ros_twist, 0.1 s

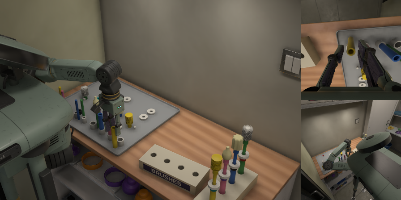R 483 -14 97, 0 0 -100, 7 100 0, 35. Base. Camera -240 -874 993, 60 56 -57, 67 -74 -2

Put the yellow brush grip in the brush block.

twist: {linear: {x: 0.002, y: 0.007, z: -0.018}, angular: {x: 0.00, y: 0.00, z: 0.00}}
gripper: {position: 0.035}
cmd_vel: {linear: {x: 0.000, y: 0.000}, angular: {z: 0.00}}
